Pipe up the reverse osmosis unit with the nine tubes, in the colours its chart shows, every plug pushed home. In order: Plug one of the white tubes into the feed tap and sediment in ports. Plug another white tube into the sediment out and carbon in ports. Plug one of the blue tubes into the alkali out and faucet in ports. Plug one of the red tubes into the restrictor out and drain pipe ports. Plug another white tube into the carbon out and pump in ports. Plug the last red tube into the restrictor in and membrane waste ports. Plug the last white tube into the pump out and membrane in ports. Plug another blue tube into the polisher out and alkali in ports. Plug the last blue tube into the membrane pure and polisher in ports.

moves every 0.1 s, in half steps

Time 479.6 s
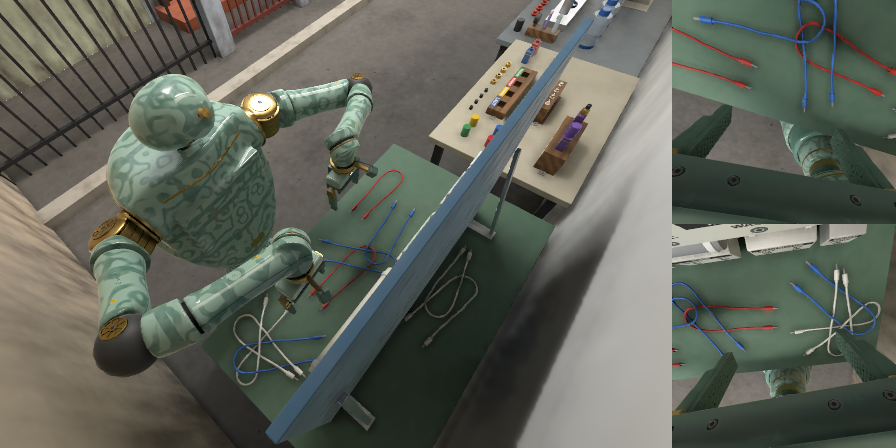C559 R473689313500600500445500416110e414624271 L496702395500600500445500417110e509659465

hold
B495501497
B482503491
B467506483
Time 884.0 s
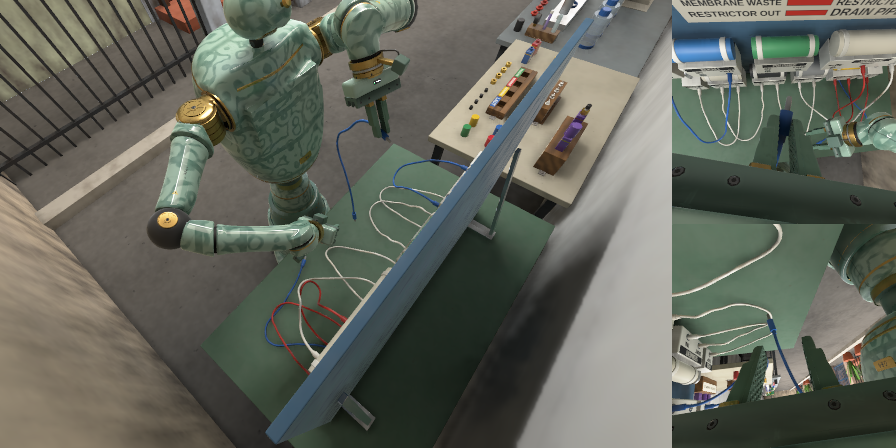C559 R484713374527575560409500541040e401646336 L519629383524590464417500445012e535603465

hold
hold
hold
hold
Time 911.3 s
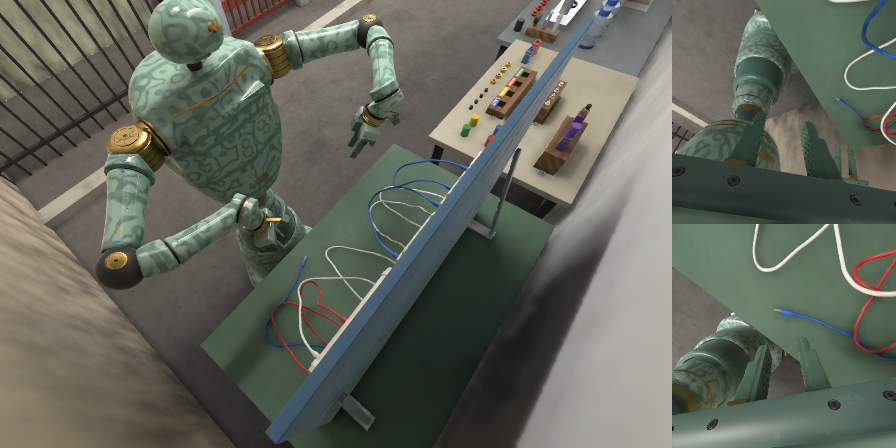C559 R446723363527596507523500403029e378650314 L503688429453588493513500401039e520637504

R518554494504448484500 L528492514496470518500
R518554492506448484500 L518494508498480512500
R518554490508450484500 L510496504498488506500
R518554492510450486500 L504500500500494502500
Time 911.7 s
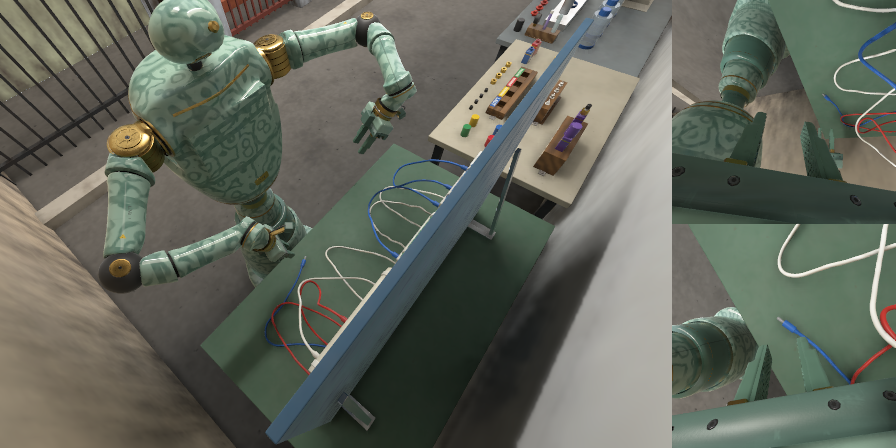C559 R450735362531592522558500419029e374658315 L507687430447583483530500405039e518638510

R518554492510450488500 L500500500
R518548492510454488500 L500500502500500500500
R514538494510462490500
R510526496506474494500
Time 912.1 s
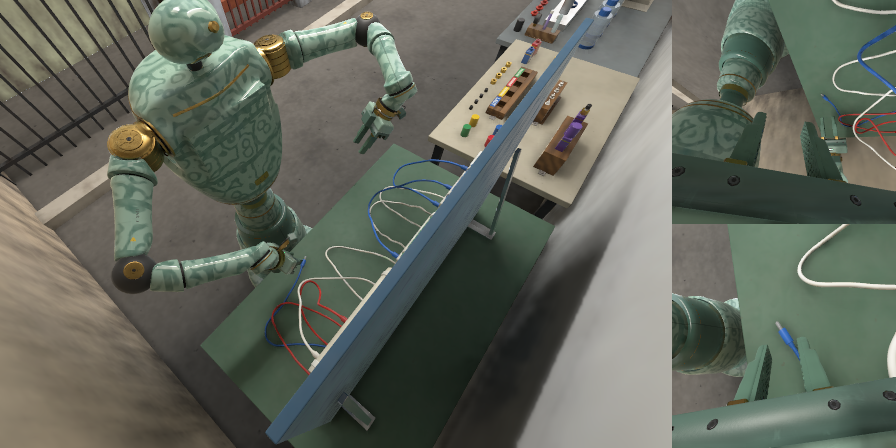C559 R453746361527588540582500442029e377664317 L508687431446583483531500405039e518638510

R506516496504484496500 L498498500
R502508498502492498500
hold
hold
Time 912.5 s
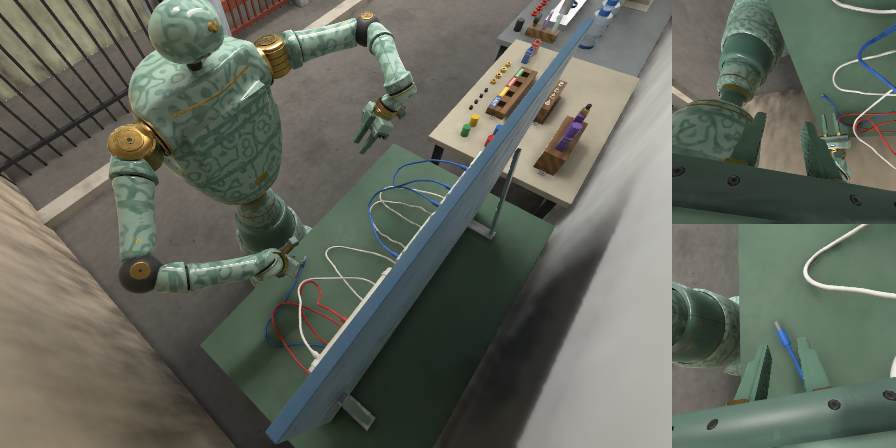C559 R454748360526586544586500449029e378666318 L508687430447583483531500405039e518638510

hold
hold
hold
R498500500
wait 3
R500514504
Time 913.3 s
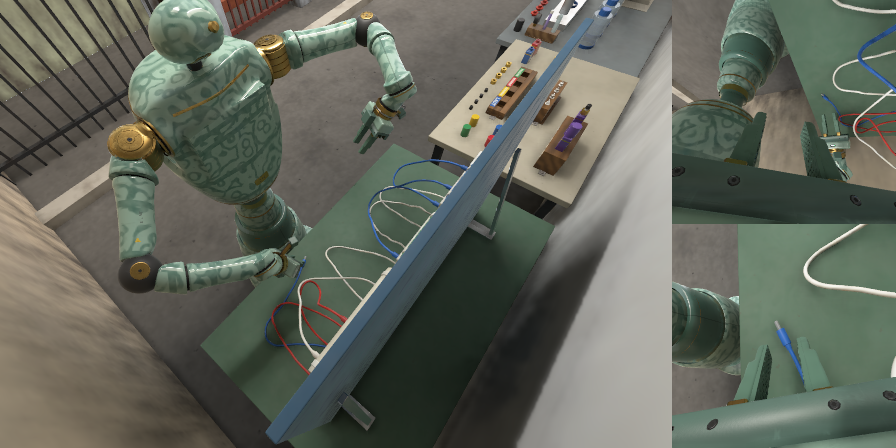C559 R453748360526586543586500449029e378666318 L508687430447583483531500405039e518638510

R502530508
R504550514
R504564516498502500500e522532518
R502562512
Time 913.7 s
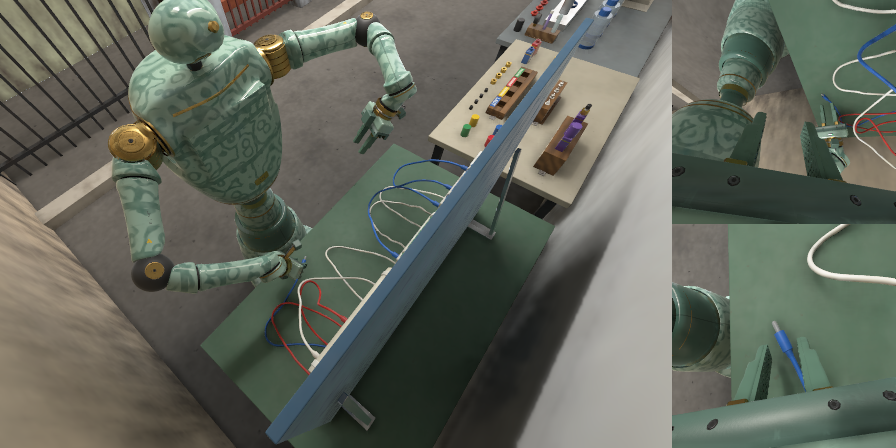C559 R454760363526587543586500448029e381672321 L508687430447583483531500405039e518638510

R502546508
R502528504
R500514502
R500504500
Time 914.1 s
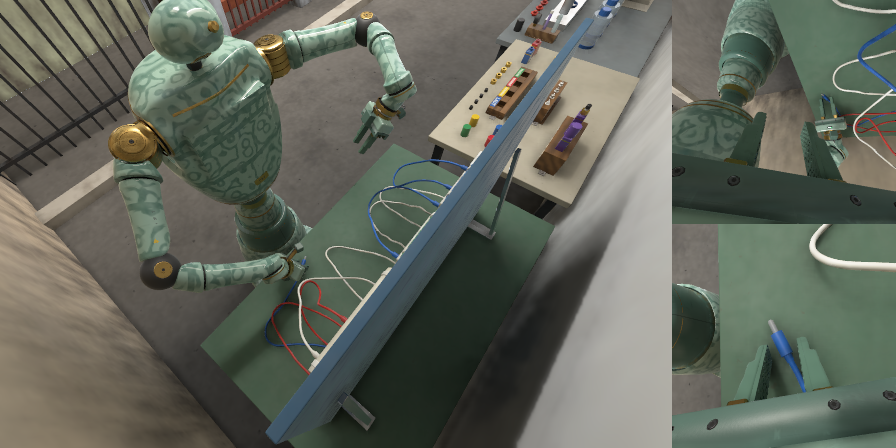C559 R455765364526587543585500448029e383676323 L507687431447583483531500405039e518638510

hold
hold
R498502500
R498500500500500500470
hold
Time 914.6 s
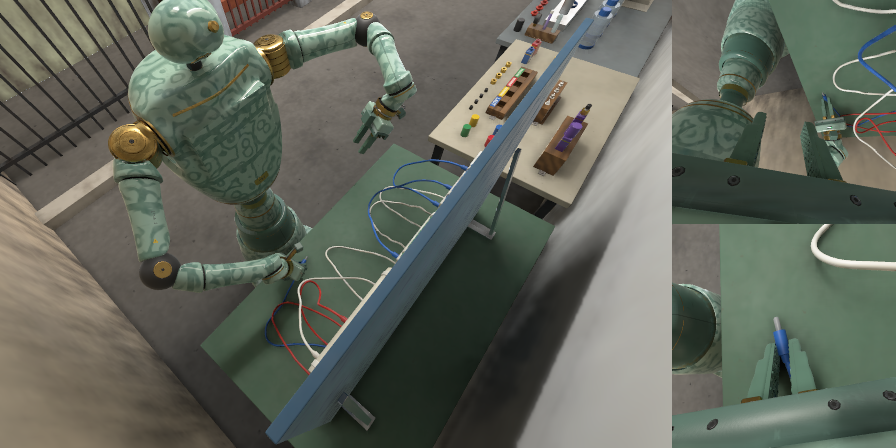C559 R454765364526587543585500448012e383675323 L507687431447583483531500405039e518638510

hold
hold
R502500500
R502492504
R502480508
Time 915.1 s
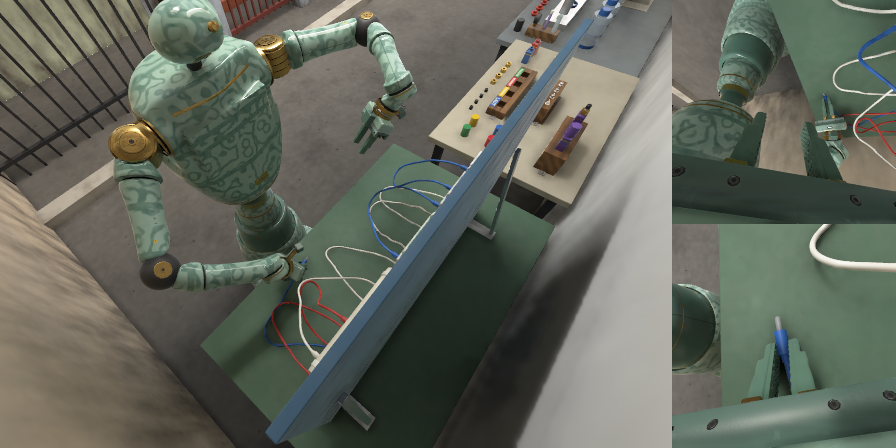C559 R455764364526587543585500448012e383675323 L508687431447583483531500405039e518638510

R504462518500502500500
R508448528
R515436540500504500500
R521430552500508500500
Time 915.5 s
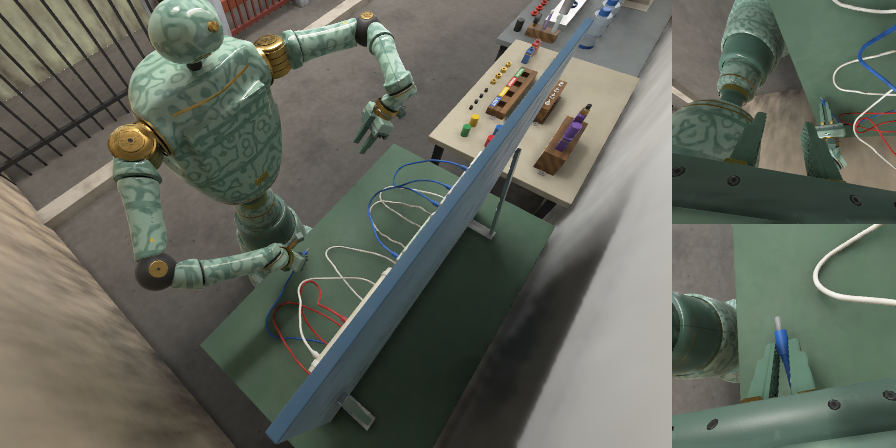C559 R457754369527587542584500446012e384670321 L508687430447583483531500405039e518638510

R527430560500510500500
R529430564502512500500
R531428562502514500500
R531424558500516500500
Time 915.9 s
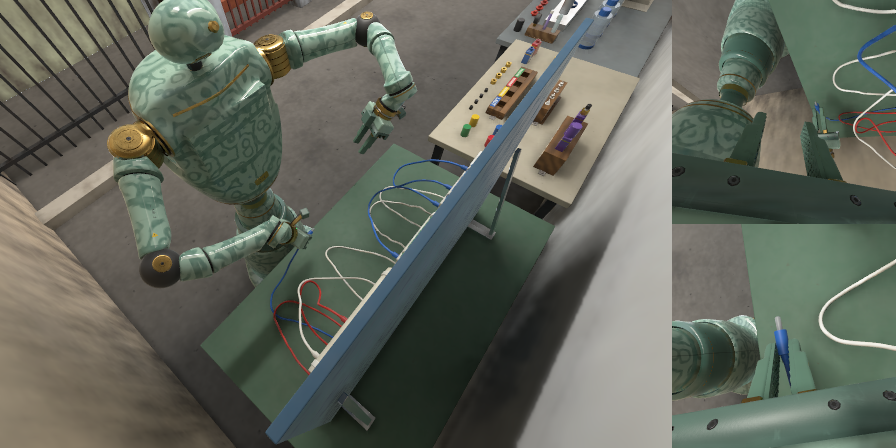C559 R463739382531587539579499439012e391664321 L508687431446583483531500405039e518638510

R531420552500516502500
R529418548500518502500e548456507
R529416544502520500500e546452509
R529414542502520500500
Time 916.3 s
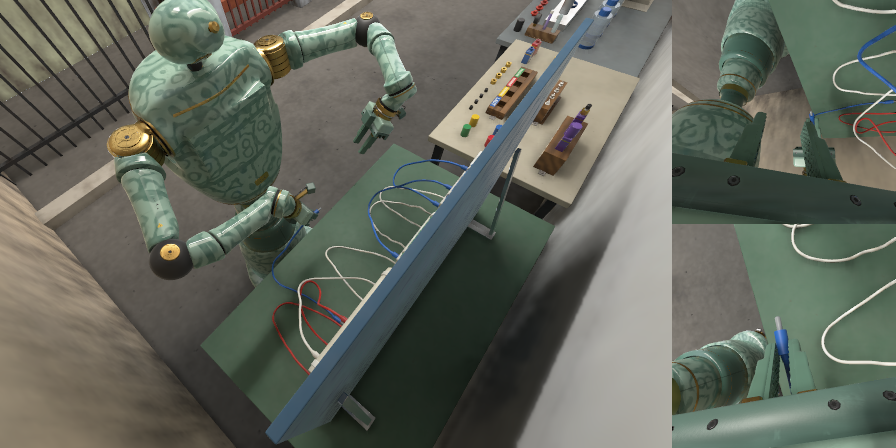C559 R470722392536587534570499429012e401656322 L508687431447583483531500405039e518638510

R527414542500518500500
R527414540500520500500
R522412530500520502500
R518408520500520502500
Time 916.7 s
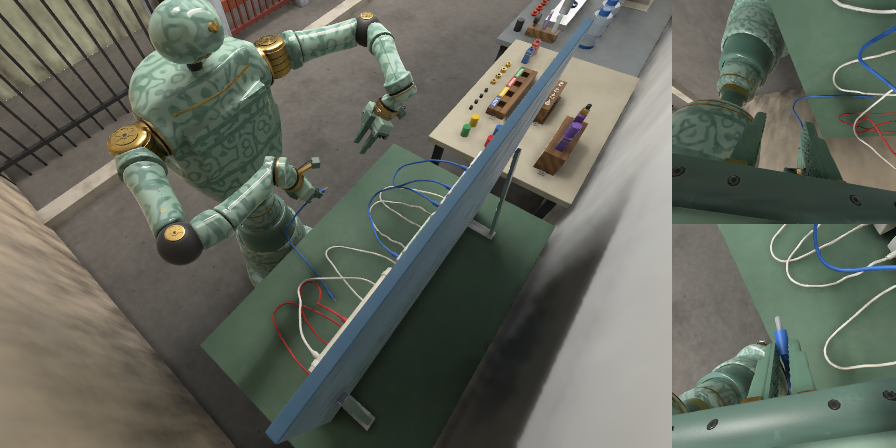C559 R476703399540587529559500419012e410643326 L508687431446583483531500405039e518638510

R512406508500522500500
R508404498500524500500
R504402492500524502500
R504400492500524502500
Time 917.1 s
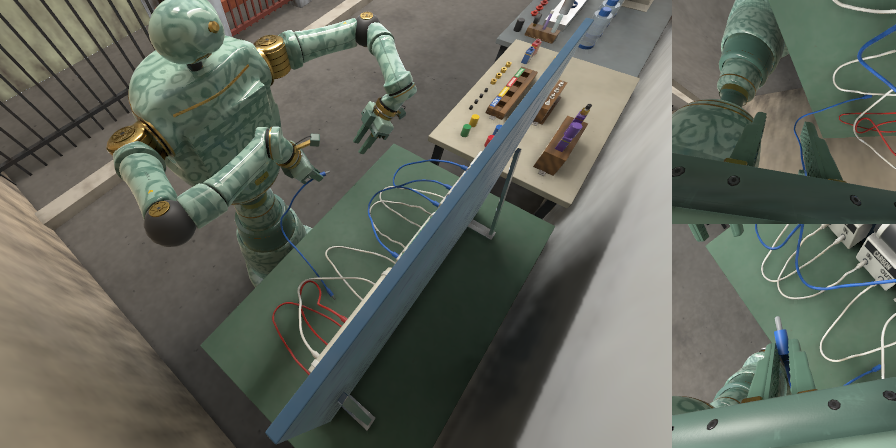C559 R478682399544587521544500410012e412627329 L508687430446583483531500405039e518638510

R504400490500524502500
R504402488498522502500
R504404486498522502500 L498500498
R504408482500524502500 L494502494500498502500
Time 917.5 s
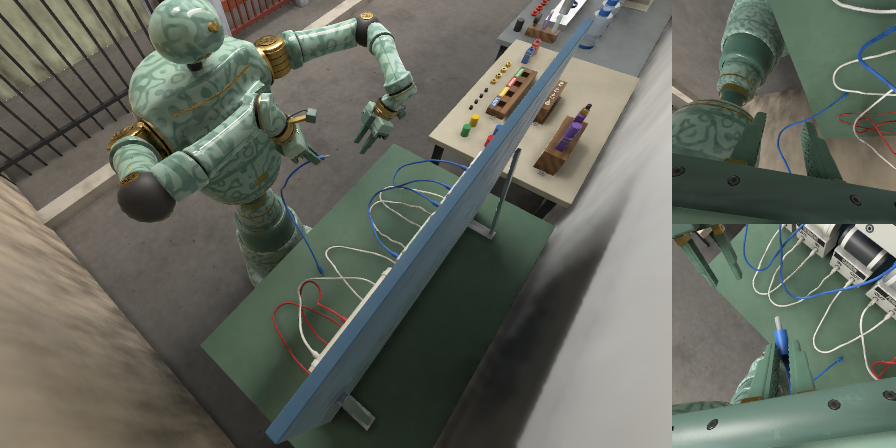C559 R480661397546588513527500404012e409610333 L508687430446583483531500405039e518638510

R504416474500524502500 L490508488498492504500
R503422466500522502500 L484514482496488506500
R503426460500522502500 L478520474496484508500
R503430456500522504500 L471522468496482510500
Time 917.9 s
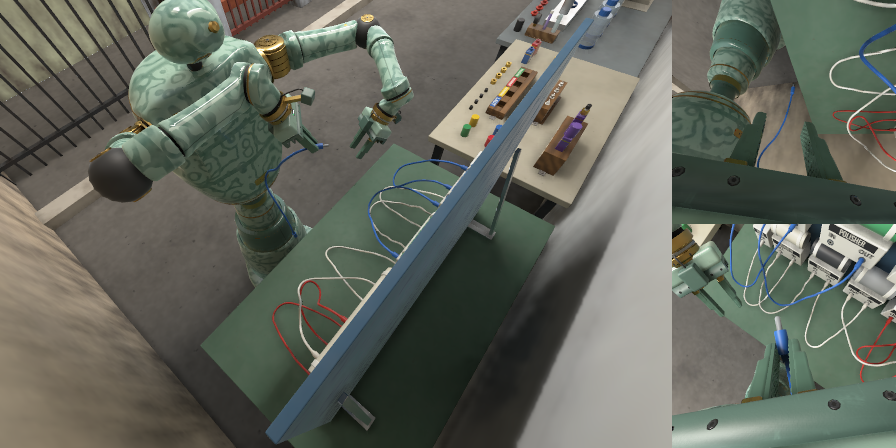C559 R480644390546588505511500401012e403599336 L504690427444580477538500408039e518640509

R505434456498522504500 L469524464494480510500
R505438458498520504500 L469526462494478510500
R503446466500518502500 L469526462494478510500
R502458474500514502500 L469526462492478510500
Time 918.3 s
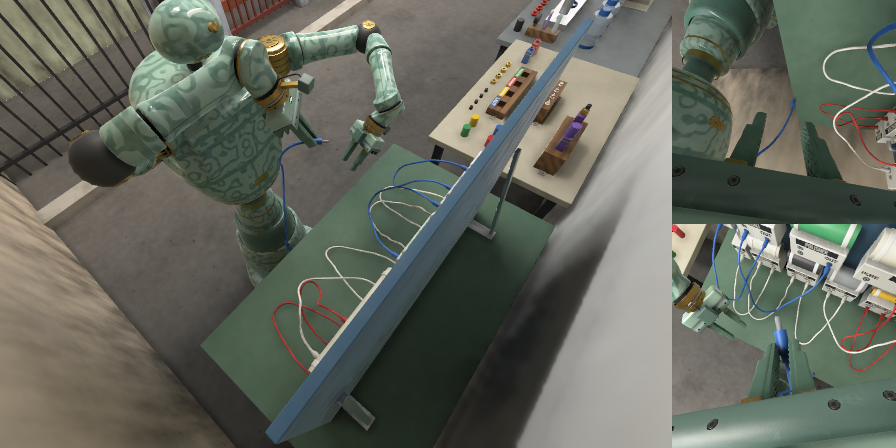C559 R481631381544590498496500400012e399592339 L498695419443575466552501414039e518644508

R500474482500508502500 L469526462492478510500
R500488492500504500500 L469526464492478508500
R500496496 L473524468492480508500
L476520474492484506500
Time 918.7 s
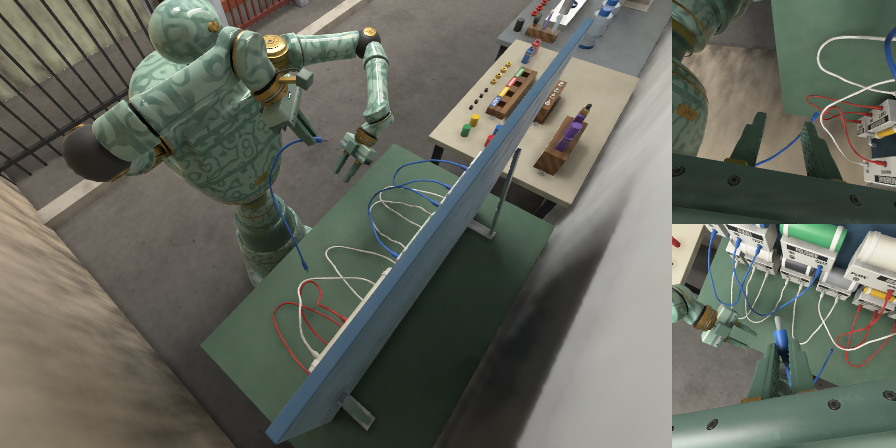C559 R482627378544590497492500400012e398591340 L492701411444569454564500423039e518648508

L484514482494488504500
L490508488496492502500
L494502494
hold
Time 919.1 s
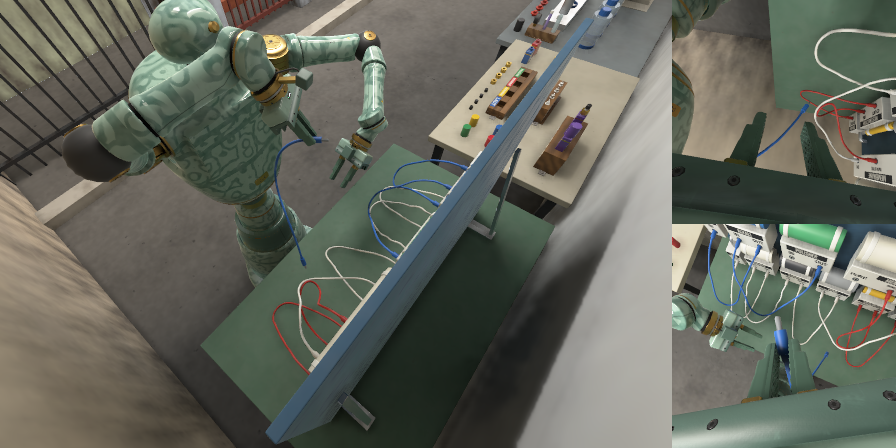C559 R482627378544590497492500400012e398591340 L489703408446566448569500427039e518650507

hold
hold
hold
hold
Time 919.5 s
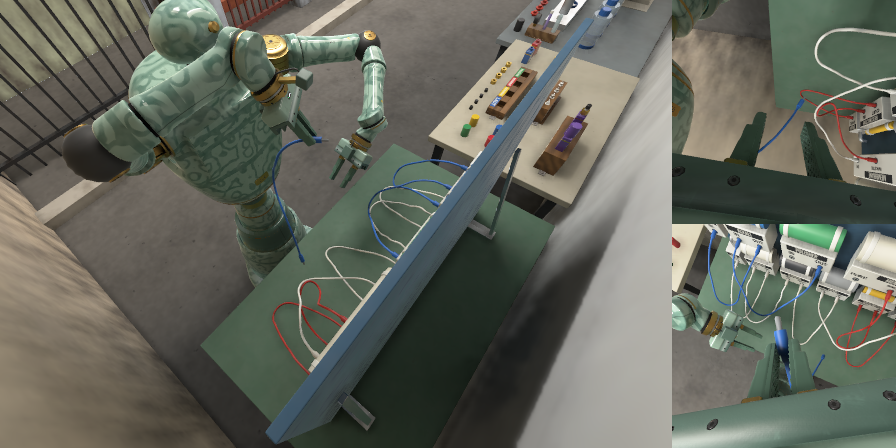C559 R482627378544590497492500400012e398591340 L489703408446566448569500427039e518650507

hold
hold
hold
hold
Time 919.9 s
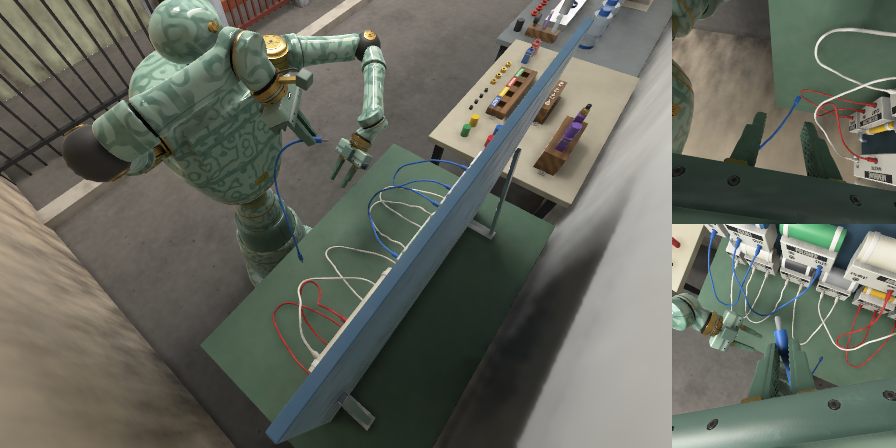C559 R482627378544590497492500400012e398591340 L489703408446566448569500427039e518650507

hold
hold
hold
hold
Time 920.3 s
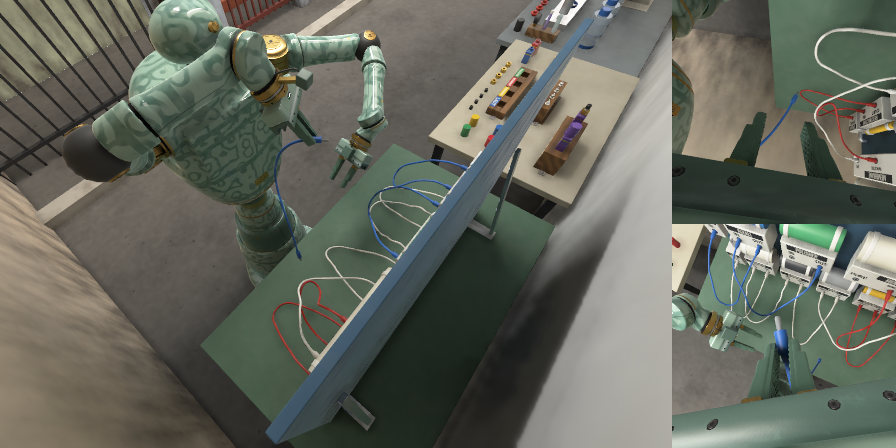C559 R482627378544590497492500400012e398591340 L489703408446566448569500427039e518650507

hold
hold
hold
hold
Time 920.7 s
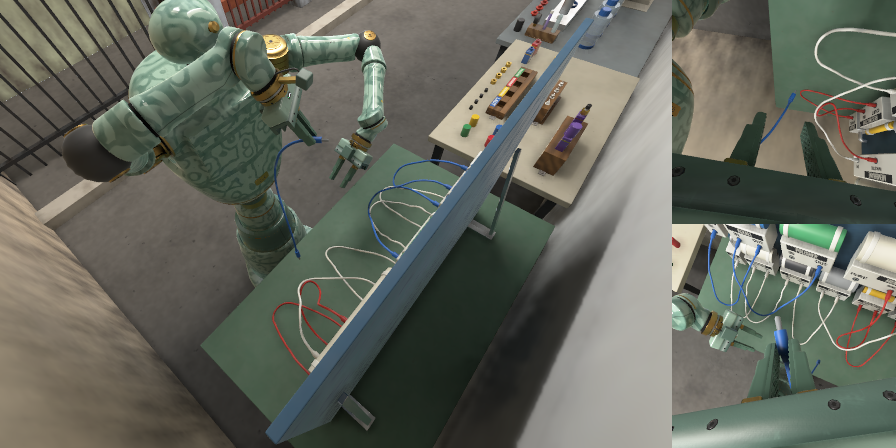C559 R482627378544590497492500400012e398591340 L489703408446566448569500427039e518650507

hold
hold
hold
hold
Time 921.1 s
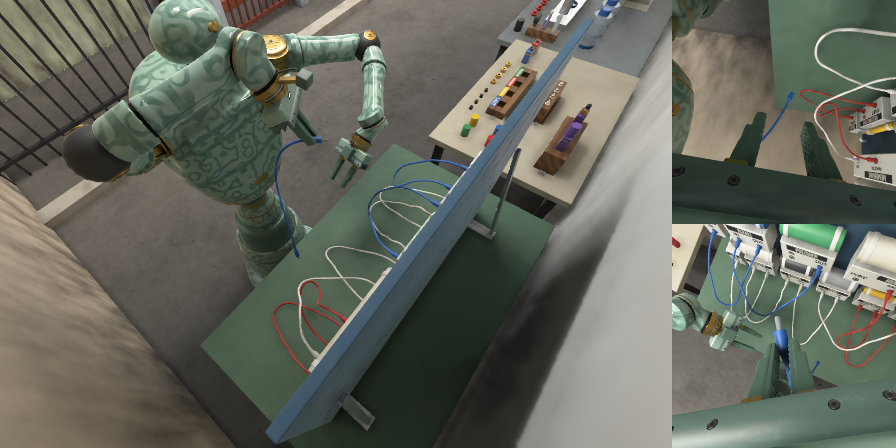C559 R482627378544590497492500400012e398591340 L489703408446566448569500427039e518650507

hold
hold
hold
hold
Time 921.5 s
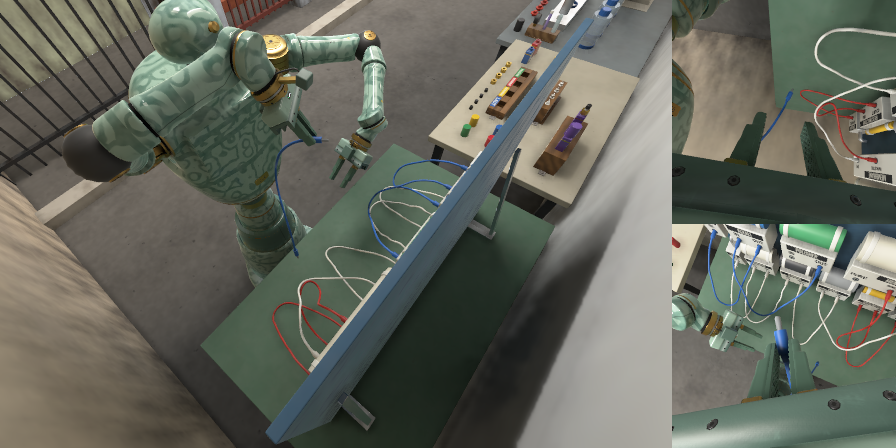C559 R482627378544590497492500400012e398591340 L489703408446566448569500427039e518650507

hold
hold
hold
hold
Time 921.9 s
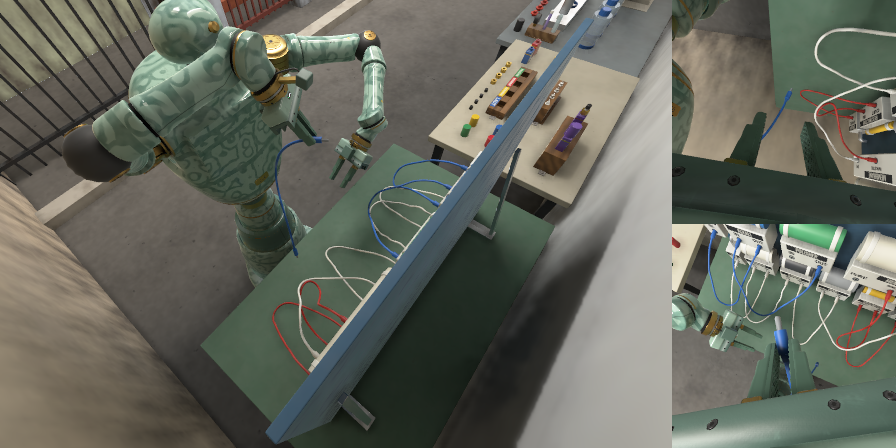C559 R482627378544590497492500400012e398591340 L489703408446566448569500427039e518650507

hold
hold
hold
hold
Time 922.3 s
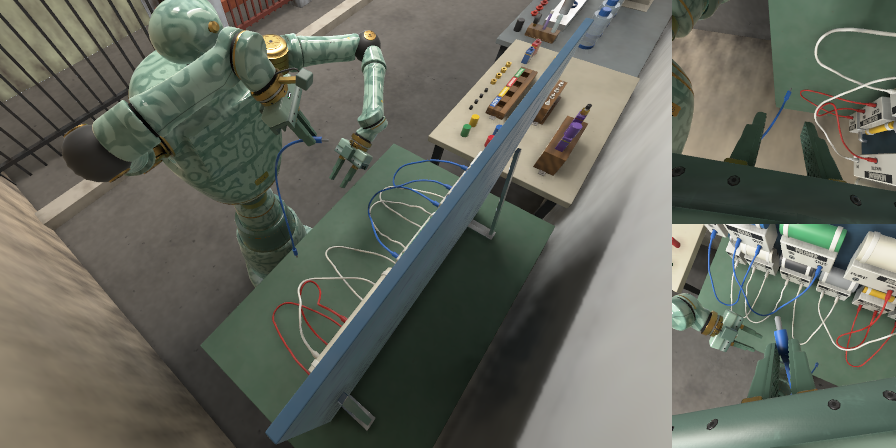C559 R482627378544590497492500400012e398591340 L489703408446566448569500427039e518650507

hold
hold
hold
hold
hold
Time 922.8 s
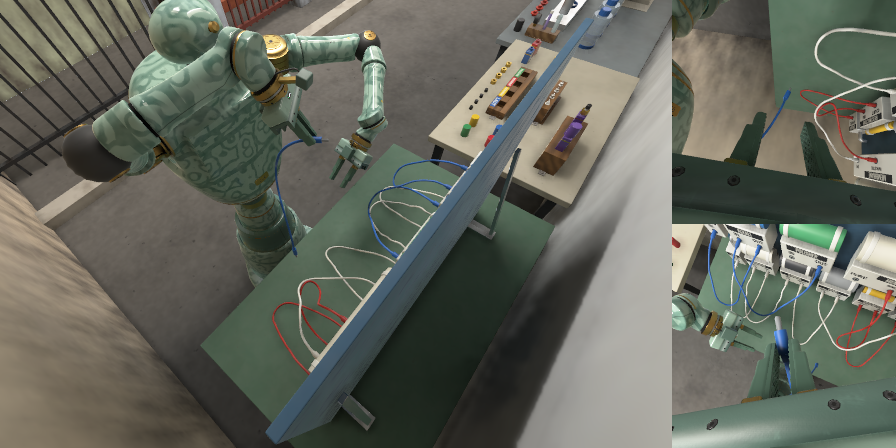C559 R482627378544590497492500400012e398591340 L489703408446566448569500427039e518650507

hold
hold
hold
hold
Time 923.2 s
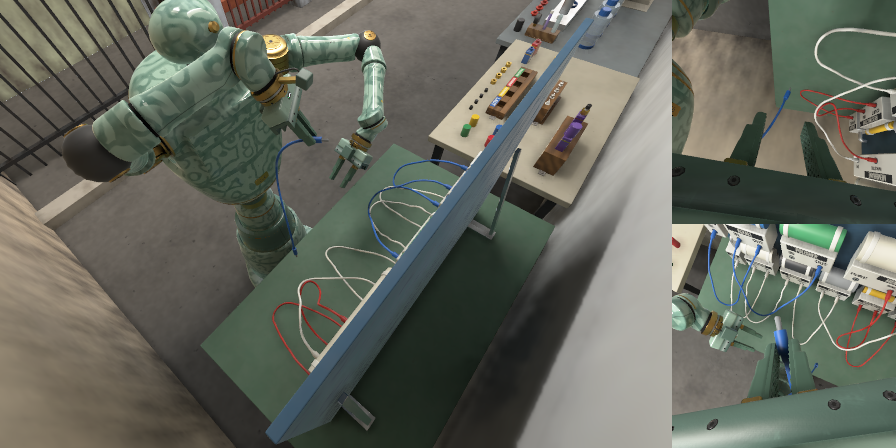C559 R482627378544590497492500400012e398591340 L489703408446566448569500427039e518650507

hold
hold
hold
L498502500
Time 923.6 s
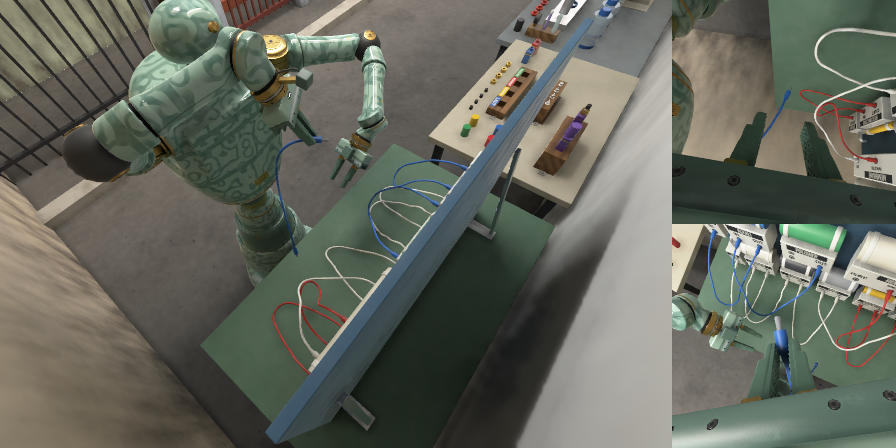C559 R482627378544590497492500400012e398591340 L489703408446566448569500427039e518650507

L492510494498498504500
L484522484494496508500
L470540472486492512500
L457558461480488518500
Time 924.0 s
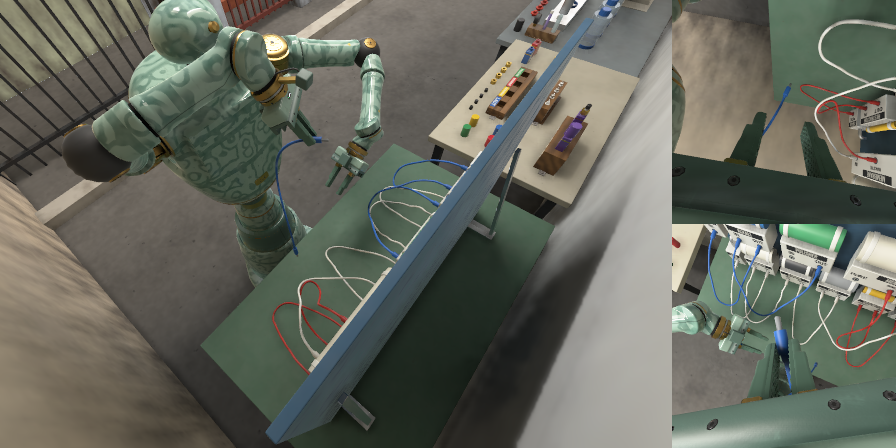C559 R482627378544590497492500400012e398591340 L484709404443558442572500430039e518655506

L445576451474484522500
L439586443470482524500
L435590441468480525500
L435590443468480525500
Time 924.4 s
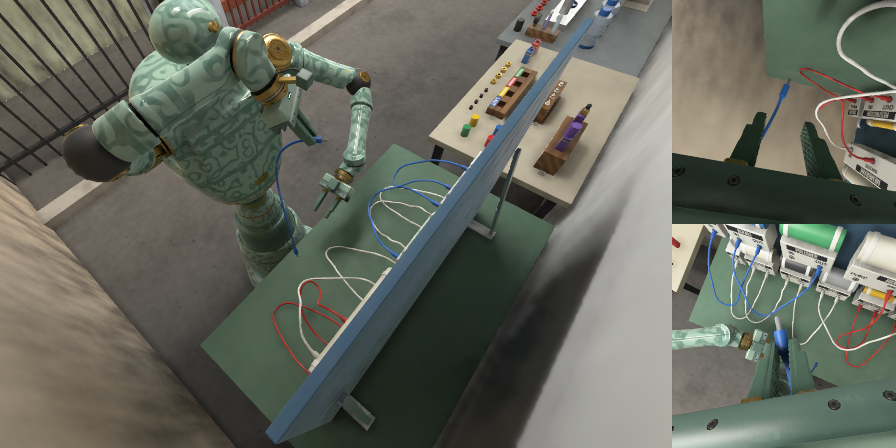C559 R482627378544590497492500400012e398591340 L472727391443534425580501440039e511678500

L441582449470482520500e388648486
L449570457474484516500e374630486
L464552471480486512500e392592488
L478534480488490508500e424556489
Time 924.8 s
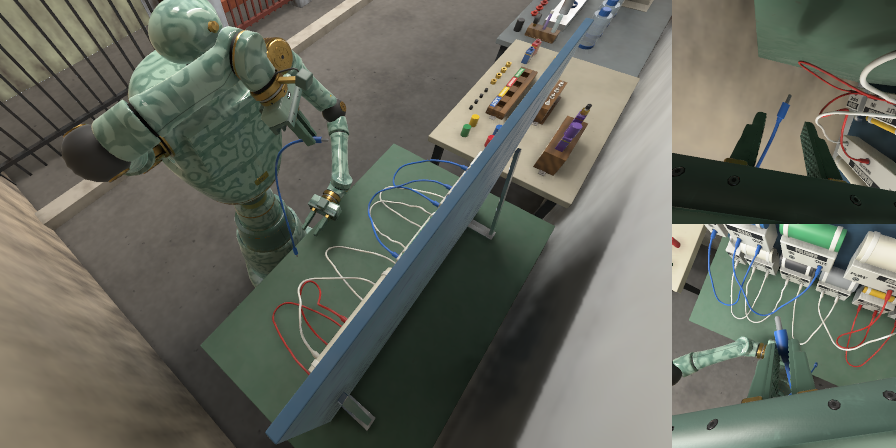C559 R481627378544590497492500400012e398591340 L462740383448513416585501447039e488704497

L490516490
L496506498498498500500
hold
hold
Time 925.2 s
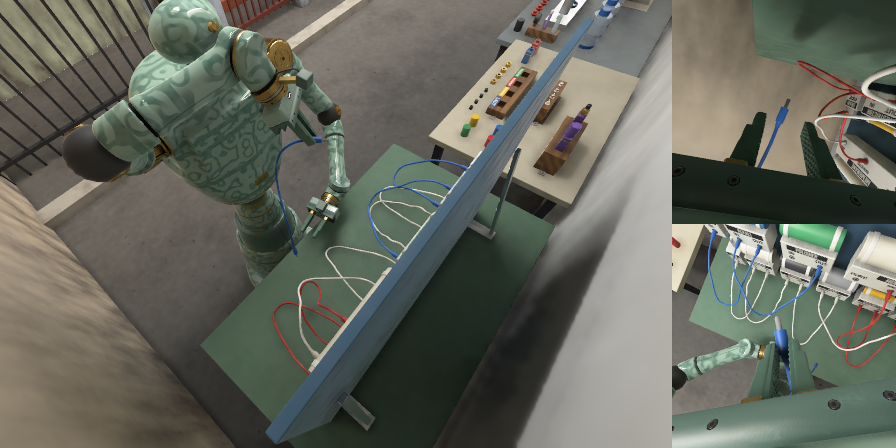C559 R482627378544590497492500400012e398591340 L462741382449512415586500449039e483708496

hold
hold
hold
hold
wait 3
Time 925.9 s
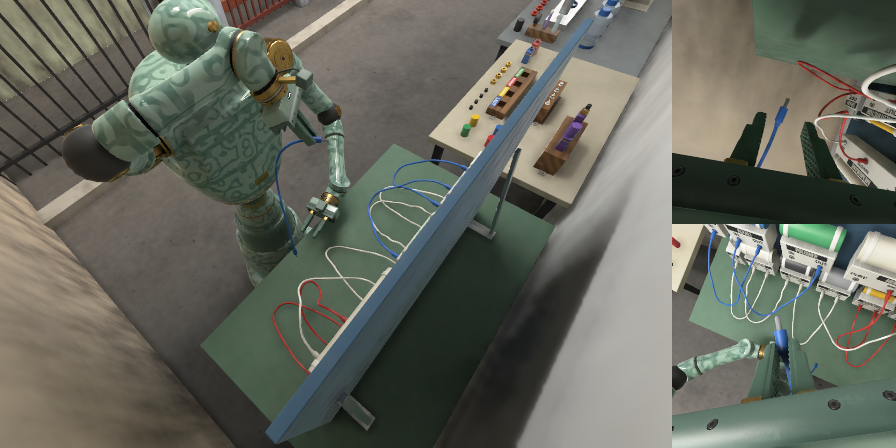C559 R482627378544590497492500400012e398591340 L462741382449512415586500449039e483708496

L496496492504500498500
L490490480510500494500
L479484464516502490500
L471478452522500486500
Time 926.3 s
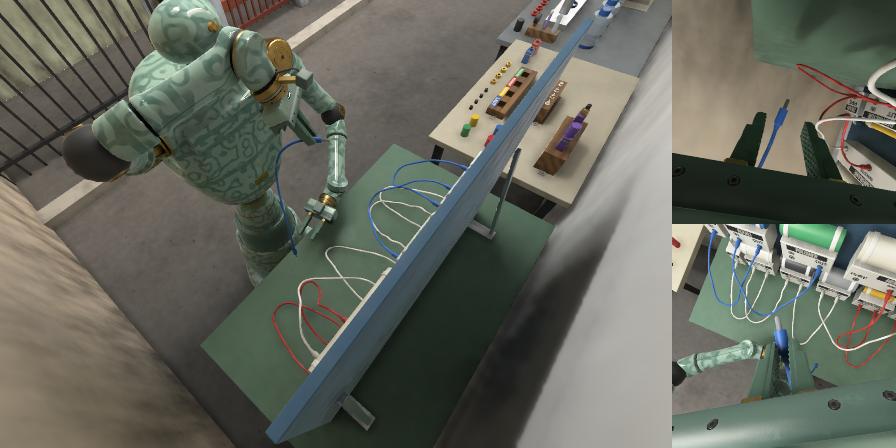C559 R482627378544590496492500400012e398591340 L459740378449519416586500448039e488705493

L469478448520500488500
L471484450516500490500
L473494458510500494500
L479498466
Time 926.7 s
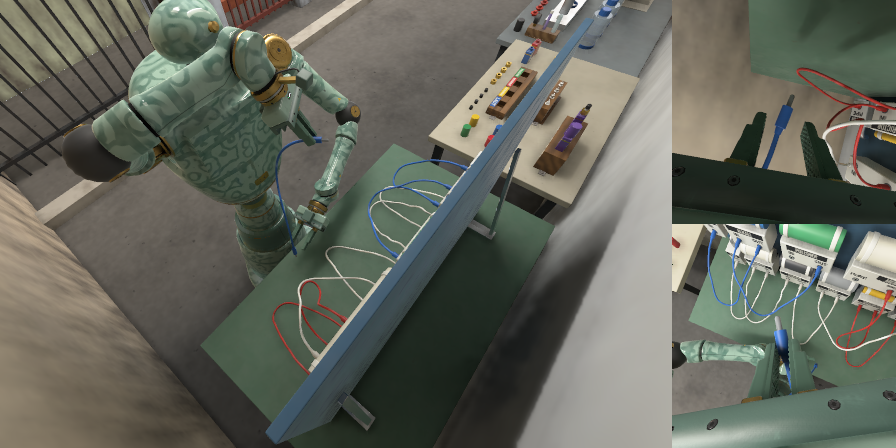C559 R482627378544590496492500400012e398591340 L453737368451533419586500449039e502693477

L486502476
L490500484
L494500492
hold
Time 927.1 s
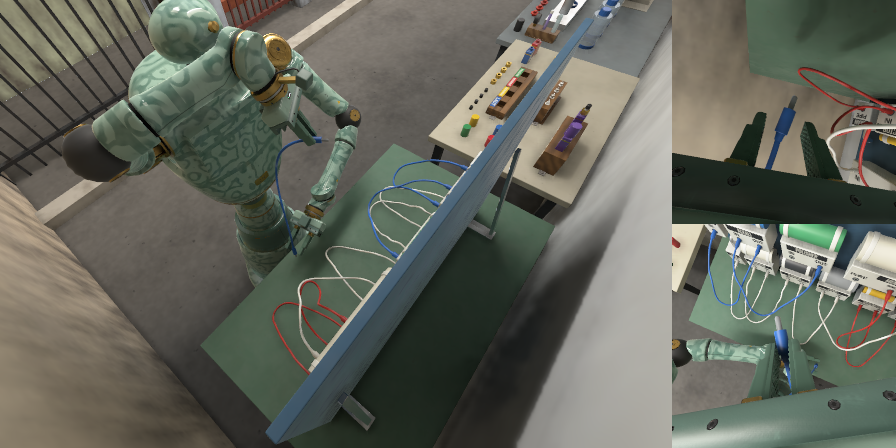C559 R482627378544590497492500400012e398591340 L450737364451533419586500449039e501693471

hold
hold
L498506502
L498512504
L498510504
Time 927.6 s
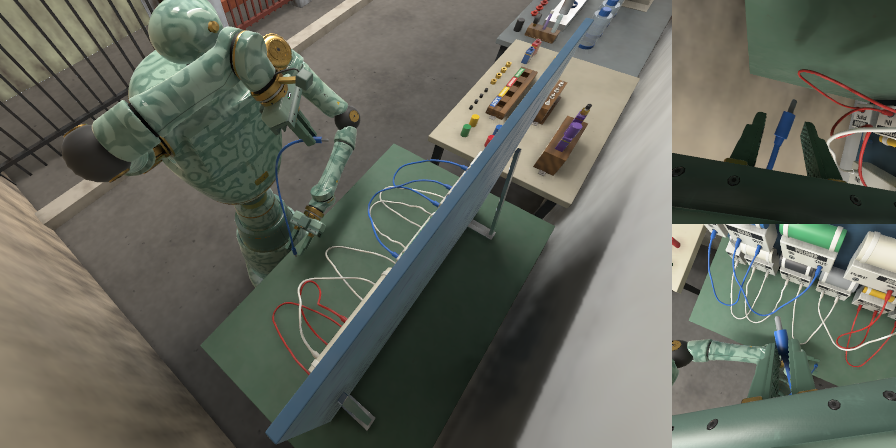C559 R482627378544590497492500400012e398591340 L450739364451533419586500449039e500694472

L498502502500500500460
hold
hold
L500500500
